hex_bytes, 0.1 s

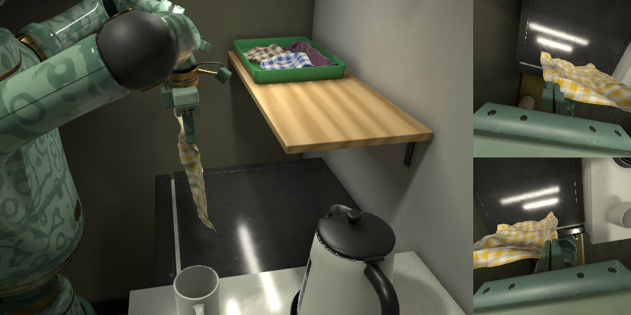R -105 374 769, 5 100 2, 21 1 -98, 2. L -148 372 958, 6 100 1, 21 0 -98, 2. Base. Camera 679, -1 48 87, 100 1 0

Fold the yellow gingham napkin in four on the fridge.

77281F7FE8087E3801FFF77A7EE8248087E2802FD9800800800
